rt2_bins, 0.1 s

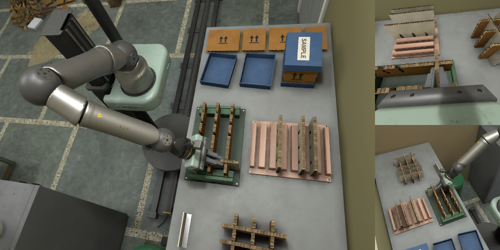R 437 -329 935, 72 0 -69, 0 -100 0, 9. Camera 557 -599 1797, -26 41 -88, 96 17 -21

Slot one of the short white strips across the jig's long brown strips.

0 128 128 128 128 128 128 238
